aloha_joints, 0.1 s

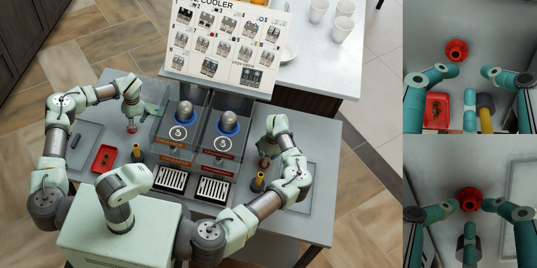R joints 72 43 -88 63 -124 90 -59, 580 -377 51, 0 0 -100, -60 -80 0, 35, tips 0 -25 147, 22 13 147, -22 13 147. L joints 84 24 -103 66 -115 88 -40, 605 181 86, 0 0 -100, 54 -84 0, 35, tips 0 25 147, 22 -13 147, -22 -13 147. Torso joints 385. Base. Camera -309 -235 1512, 54 8 -84, 21 -98 4
[1.460, 0.420, -1.794, 1.154, -2.009, 1.528, -0.698, 0.24, 0.000, 0.025, 0.147, 0.022, -0.013, 0.147, -0.022, -0.013, 0.147, 1.264, 0.751, -1.530, 1.106, -2.162, 1.571, -1.022, 0.24, 0.000, -0.025, 0.147, 0.022, 0.013, 0.147, -0.022, 0.013, 0.147, 0.385, 0.000, 0.000, 0.000]

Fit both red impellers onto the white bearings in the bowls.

[1.460, 0.433, -1.797, 1.073, -1.984, 1.524, -0.794, 0.24, 0.000, 0.025, 0.147, 0.022, -0.013, 0.147, -0.022, -0.013, 0.147, 1.223, 0.731, -1.521, 1.066, -2.158, 1.523, -1.021, 0.24, 0.000, -0.025, 0.147, 0.022, 0.013, 0.147, -0.021, 0.012, 0.147, 0.385, 0.000, 0.000, 0.001]
